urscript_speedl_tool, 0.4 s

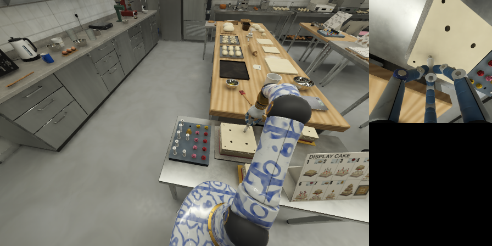R 415 619 523, -1 100 0, -98 -1 18, 10, tips 0 -12 146, 12 7 146, -12 7 146. Base. Camera 800, 0 76 65, 100 0 0

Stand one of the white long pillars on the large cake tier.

speedl(in_tool([0.000, 0.000, 0.054, 0.00, 0.00, 0.00]), a=5)
rq_move(255)
set_thumb([0.000, 0.000, 0.000])
set_index([0.000, 0.000, 0.000])
set_middle([0.000, 0.000, 0.000])
set_base([0.000, 0.000, 0.000])
